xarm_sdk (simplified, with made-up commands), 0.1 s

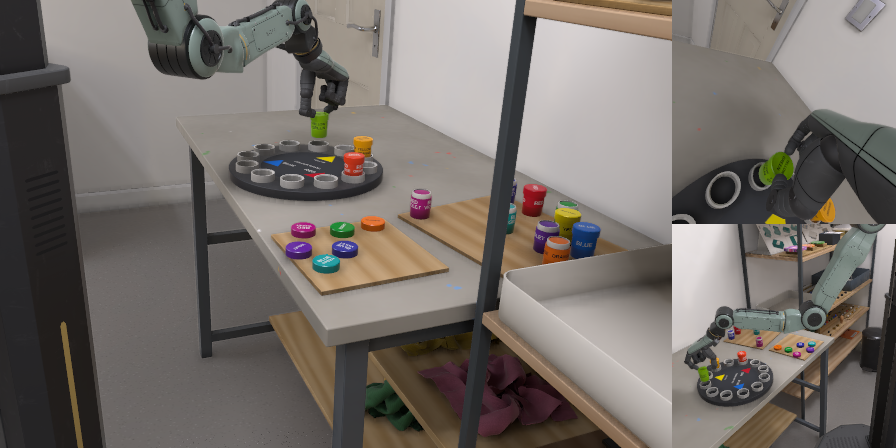R 741 43 901, -1 -1 -100, 99 -17 0, 21, tips 22 27 130, 23 82 131, 8 54 76, -13 52 67. Base. Camera -564 -766 1273, 80 46 -39, 51 -86 3
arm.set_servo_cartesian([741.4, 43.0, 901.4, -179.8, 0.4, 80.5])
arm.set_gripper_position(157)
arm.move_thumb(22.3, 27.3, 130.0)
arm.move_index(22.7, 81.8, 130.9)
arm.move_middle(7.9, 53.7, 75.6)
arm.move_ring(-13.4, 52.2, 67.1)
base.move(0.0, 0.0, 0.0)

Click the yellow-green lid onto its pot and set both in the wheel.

arm.set_servo_cartesian([741.9, 44.3, 898.0, -180.2, 0.1, 80.6])
arm.set_gripper_position(48)
arm.move_thumb(23.3, 47.3, 121.0)
arm.move_index(25.7, 64.8, 122.9)
arm.move_middle(7.8, 53.9, 76.2)
arm.move_ring(-13.4, 52.3, 67.2)
